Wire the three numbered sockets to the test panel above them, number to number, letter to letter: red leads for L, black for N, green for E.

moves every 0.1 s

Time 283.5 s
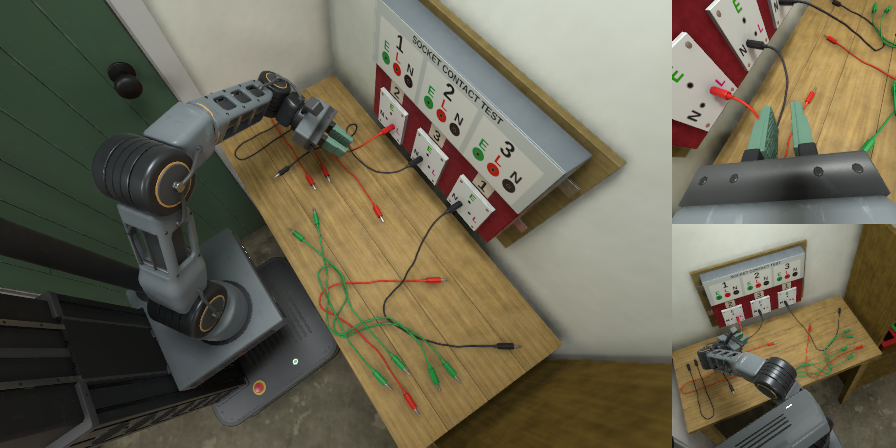C569 R492656357577543454448503415018e425595307

R472522518502529503500
R473525518502529502500
R475527517502528502500
R477529514502527502500
R481531511502523502500
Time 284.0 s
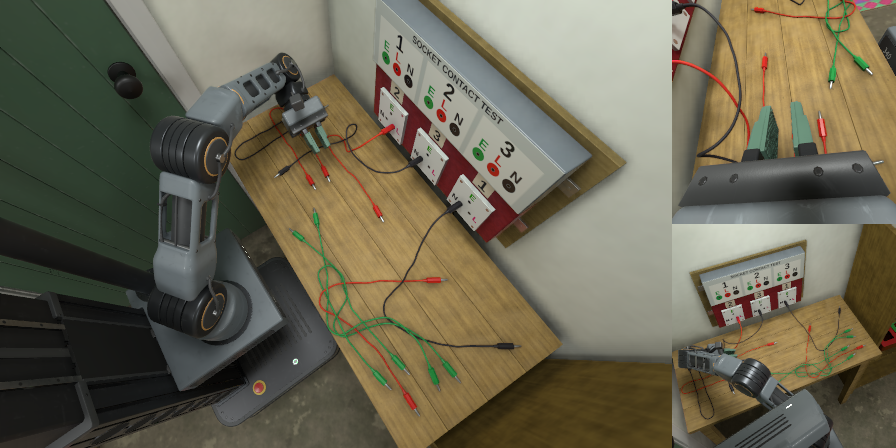C569 R477671365542549424412501452018e430611328

R489530505502515501500
R497527499501508501500
R501515498
R501505499
hold
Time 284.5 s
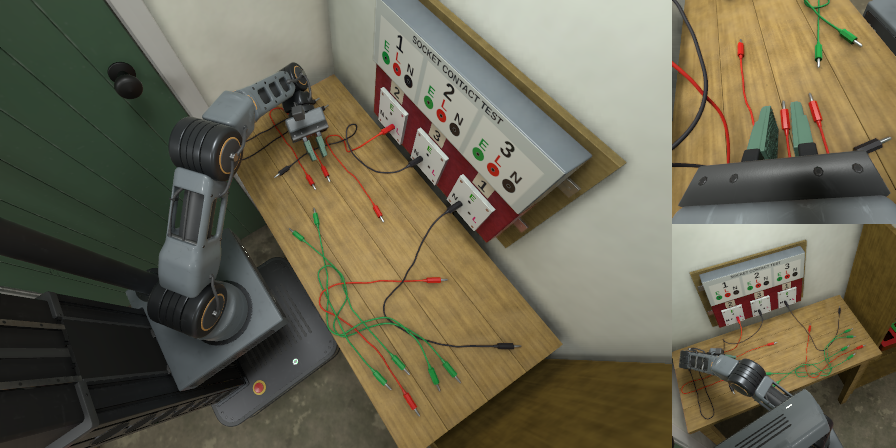C569 R475680366533550420408500462018e432618333

R501500500
R501501500500500500503
R504507495
R507513491
R507518492
